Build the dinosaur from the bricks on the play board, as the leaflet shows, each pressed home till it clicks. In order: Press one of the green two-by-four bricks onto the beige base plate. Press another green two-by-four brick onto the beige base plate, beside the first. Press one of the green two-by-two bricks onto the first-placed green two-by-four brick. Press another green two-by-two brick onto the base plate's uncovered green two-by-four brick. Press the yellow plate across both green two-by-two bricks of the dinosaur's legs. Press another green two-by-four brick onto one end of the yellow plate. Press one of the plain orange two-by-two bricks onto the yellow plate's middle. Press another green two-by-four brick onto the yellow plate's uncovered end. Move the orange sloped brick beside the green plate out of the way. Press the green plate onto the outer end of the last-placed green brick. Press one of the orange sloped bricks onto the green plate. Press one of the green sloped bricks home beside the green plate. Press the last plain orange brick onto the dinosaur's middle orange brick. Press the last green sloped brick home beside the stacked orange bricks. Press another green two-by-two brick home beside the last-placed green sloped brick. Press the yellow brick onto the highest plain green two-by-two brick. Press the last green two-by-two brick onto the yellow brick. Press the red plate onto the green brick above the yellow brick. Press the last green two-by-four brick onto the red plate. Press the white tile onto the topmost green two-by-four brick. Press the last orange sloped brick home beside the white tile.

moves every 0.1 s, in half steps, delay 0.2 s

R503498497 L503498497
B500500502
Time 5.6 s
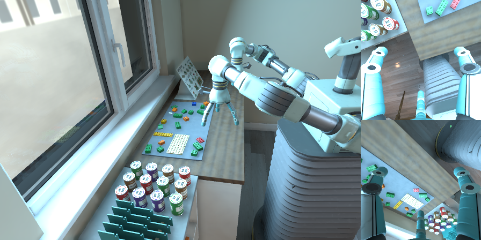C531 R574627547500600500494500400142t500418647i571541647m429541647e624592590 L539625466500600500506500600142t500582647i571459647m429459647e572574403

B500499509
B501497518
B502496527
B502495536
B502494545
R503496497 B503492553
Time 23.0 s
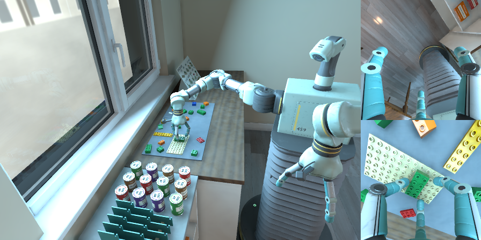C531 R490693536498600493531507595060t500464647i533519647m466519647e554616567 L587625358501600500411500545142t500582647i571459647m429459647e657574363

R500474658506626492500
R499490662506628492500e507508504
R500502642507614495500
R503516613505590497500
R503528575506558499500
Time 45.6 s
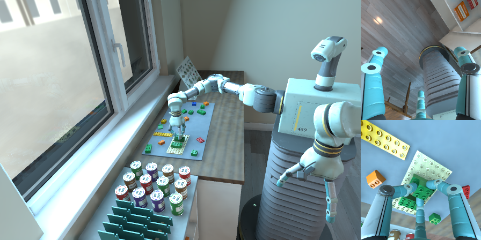C531 R488693533501600499596498472025t500483643i520510645m479510645e549623564 L587625358500600500411500545142t500582647i571459647m429459647e657574363

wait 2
R504508501t500508497i484492493m516492493
R504500501t500499500i499500500m501500500
R504494501t500498500i501501500m499501500e498502499
R504490501t500499500
Rt500498501i500501500m500501500
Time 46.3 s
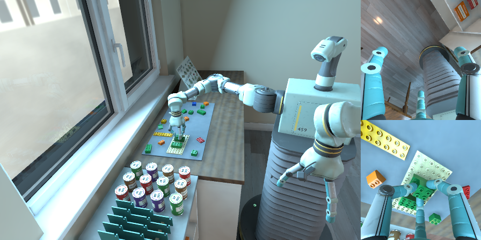C531 R488693533502600499596498472027t500483642i521510645m478510645e549622564 L587625358500600500411500545142t500582647i571459647m429459647e657574363

Rt500497501i501501500m499501500
Rt500497501i502502500m498502500
Rt500498500i502502500
R502496501t500498500
Rt500494502i502502501m499501501
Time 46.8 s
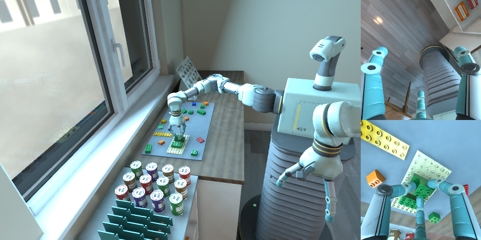C531 R488692533502600499596497472033t500480643i524512646m476512646e550623564 L587625358501600500411500545142t500582647i571459647m429459647e657574363

Rt500493503m499502501
R502494501t500493503i502502501
R503484500m499501500
R503470500t500497501m499501500
R503460500
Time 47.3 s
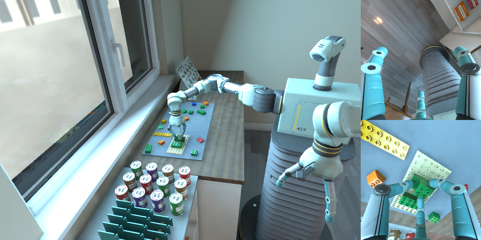C531 R488692533503600499596497472042t500472646i526514646m474514647e550622564 L587625358501600500411500545142t500582647i571459647m429459647e657574363

R503456500i500501500
R502466501
R502478501
hold
hold
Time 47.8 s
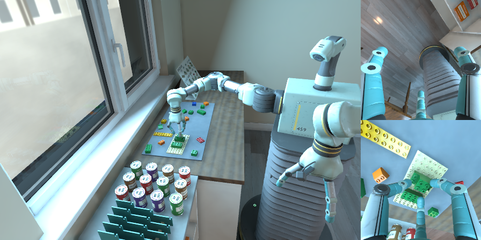C531 R488686533502600499596497472045t500469647i527515647m473515647e550619565 L587625358501600500411500545142t500582647i571459647m429459647e657574363

hold
R504496501500500503500t500505500i496498500m504498500
R506496499503500505500i496497500
Rt500506500i496497500m504498500
R506496499t500505500i496497500m504498500
R504496501t500505500i495498500m504498500
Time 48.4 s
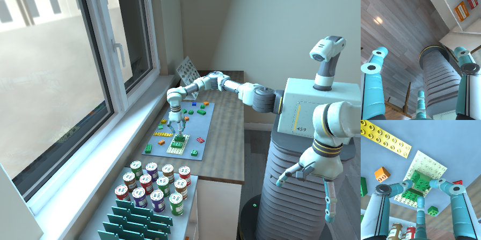C531 R488685533502600499596498472039t500473647i524514647m476514647e550618565 L587625358501600500411500545142t500582647i571459647m429459647e657574363

R504494501t500505500i495498500m504497500
R504494501t500505500i495497500m504497500
R506494499t500505500i496497500m504497500
Rt500505500i495497500m505498500
R506496499t500505500i495497500m505498500
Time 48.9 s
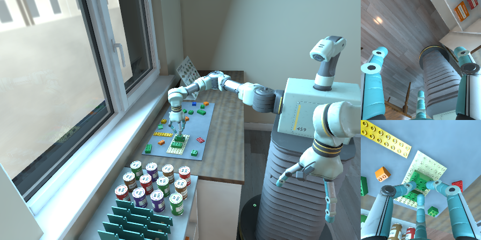C531 R489685533500600500596500472025t500481647i518510647m481510647e551618565 L587625358501600500411500545142t500582647i571459647m429459647e657574363

Rt500505500i495497500m505498500
Rt500505500i495497500m505497500
R504500501t500505500i495497500m505497500
R503504500t500506500i495497500m505497500
R503510500t500506500i495497500m505497500
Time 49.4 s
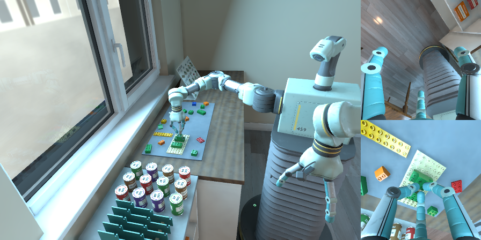C531 R489685532500600500596500472009t500489647i511506647m488507647e551618565 L587625358501600500411500545142t500582647i571459647m429459647e657574363

R502512501i495497499m505497499
R502514501t500504498i495497497m504497498
R502514501t500506497i493496496m506496497
R503514500e497516497
R504516501t500514492i482489488m517490488
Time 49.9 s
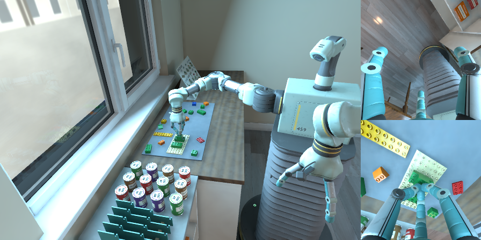C531 R489687532500600500596500472000t500494648i507504648m493505648e551619565 L587625358501600500411500545142t500582647i571459647m429459647e657574363

R506516499t500522485i472483477m527484478
R506516499t500526482i468480471m531481472
hold
hold
hold
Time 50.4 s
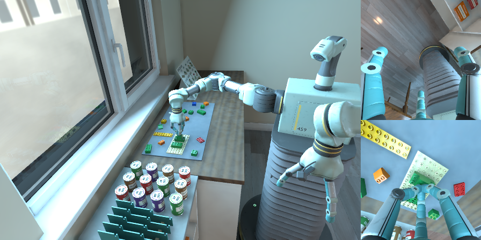C531 R489687533499600500596501472000t500496646i505505647m495505647e551620565 L587625358500600500411500545142t500582647i571459647m429459647e657574363

R507506498
R507498498
R507486498
R507476498498498499500
R510466490500488500500
R516460480499474502500
R529468459500448500500e496480499
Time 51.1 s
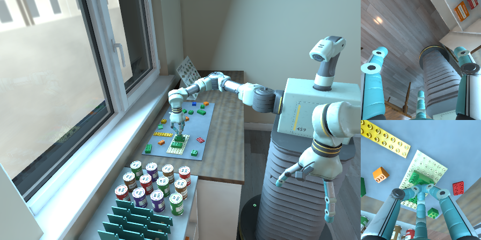C531 R489686532500600500596500472000t500496646i505504647m494504647e551620565 L587626358501600500411501545142t500582647i571459647m429459647e657574363

R539478436500422500500t500524483i470481472m529482473e493484496
R549490418500400500500t500513490i481487483m519488484
R556494406500386500500t500489499i504501496m496501496
R561496400498378499500t500472501i521511499m479511500
R562496399498376499500t500476501i523514501m477514501e468480482
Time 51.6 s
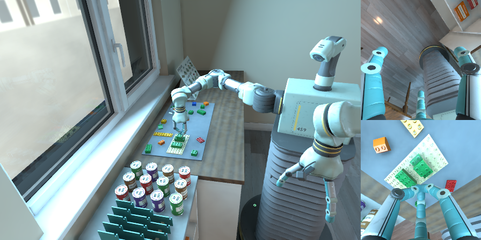C531 R495682523500600500599500513000t500494646i505504646m494504646e551616565 L587625358501600500411500545142t500582647i571459647m429459647e657574363

R562498399498376499500t500483501i518511503m482511503e462482477
R557502405498382499500i509505501m492505501e457488473
R550518420500400500500
R539534439500424500500
R526544462500452500500
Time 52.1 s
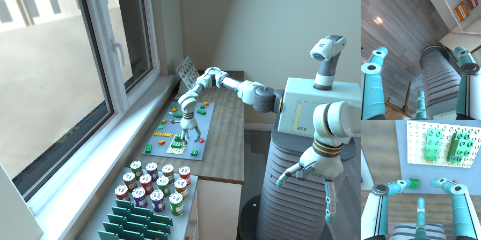C531 R505682504500600500561500580049t500467647i528516647m472516647e546611562 L587625358501600500411500545142t500582647i571459647m429459647e657573362

R516544480498474499500
R509530492
R504516498
hold
hold
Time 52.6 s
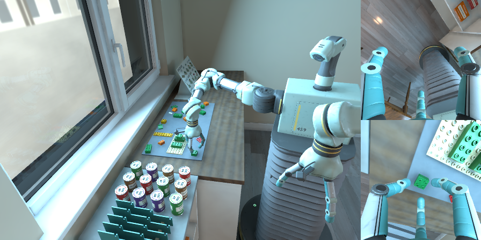C531 R509689498500600500536500593050t500467647i529517647m472516647e540612559 L587625358501600500411500545142t500582647i571459647m429459647e657574363

hold
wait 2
R504510501500498500500
R506522502500494500500
R507534501e493514496
R504538501e489520491
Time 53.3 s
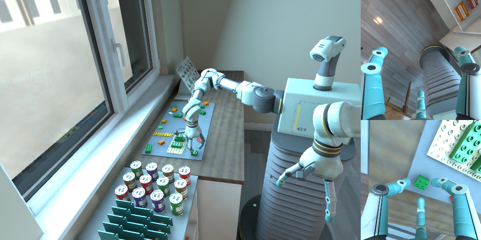C531 R509690498500600500536500593050t500467647i529517647m472516647e540612558 L587625358501600500411500545142t500582647i571459647m429459647e657574363

R503534500e491516495
R503526500
hold
hold
hold
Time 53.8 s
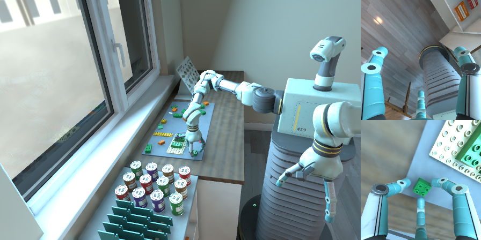C531 R510697498501600500534500594050t500467647i529517647m472516647e539614558 L587625358501600500411500545142t500582647i571459647m429459647e657574363

Rt500505500i496498500m504498500
Rt500512500i490494500m510494500
Rt500511500i490494500m510494500
Rt500507498i491495497m509495497
Rt500513493i482490490m519490490
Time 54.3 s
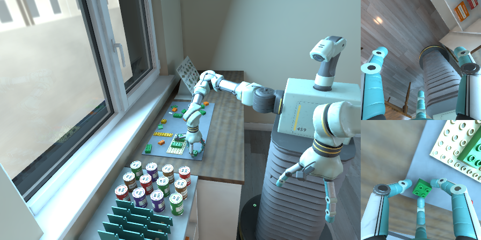C531 R510698498500600500534500594041t500472647i525514647m475514647e539615557 L587625358501600500411500545142t500582647i571459647m429459647e657574363

R502498501t500514493i479489488m521489488
Rt500516492i476488486m524488486
Rt500519490i471486483m529486482
Rt500520490i471486482
Rt500519490m530486482
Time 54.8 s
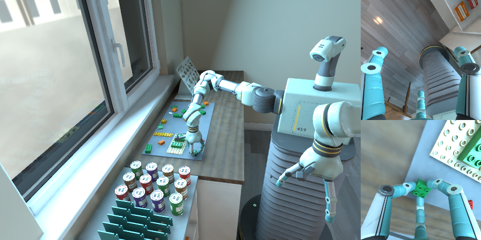C531 R510698498500600500534500594028t500480645i521510645m479510646e539615557 L587625358501600500411500545142t500582647i571459647m429459647e657574363

Ri471486482m530485481
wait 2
R495480506
R486462514502498501500
R458436535502496501500
R430420557502494501500e515468510
R403426578503492500500e507470504
